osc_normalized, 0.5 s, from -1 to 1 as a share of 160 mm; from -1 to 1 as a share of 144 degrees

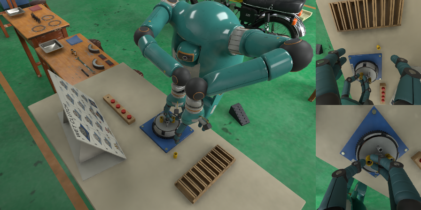R 401 199 96, 4 -3 -100, 71 -70 5, 9, tips 0 -14 146, 12 12 147, -12 12 147. L 450 335 161, -3 2 -100, 99 -13 -3, 107, tips 0 63 146, 12 -61 147, -12 -61 147. Base. Camera 882 630 848, -46 -52 -72, -76 65 1

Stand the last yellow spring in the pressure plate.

[0.014, -0.060, 0.114, 0.000, 0.000, 0.000, 0.54, 0.000, -0.058, 0.002, 0.000, 0.062, 0.001, 0.000, 0.063, 0.001, 0.237, -0.120, -0.489, 0.003, 0.016, -0.083, -0.19, 0.000, -0.063, 0.001, 0.000, 0.121, -0.001, 0.000, 0.110, -0.001, 0.000, 0.000, 0.000]
